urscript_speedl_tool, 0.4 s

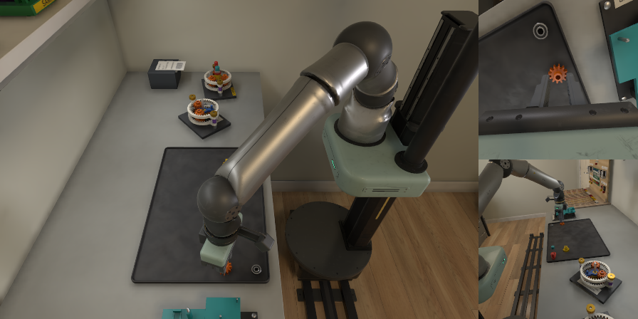R -30 620 303, 0 100 0, -33 0 -95, 25. Base. Camera 662, 0 71 71, 100 -1 0

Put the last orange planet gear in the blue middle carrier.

speedl(in_tool([0.001, 0.001, 0.014, 0.00, 0.00, 0.00]), a=5)
rq_move(203)
set_base([0.000, 0.000, 0.000])
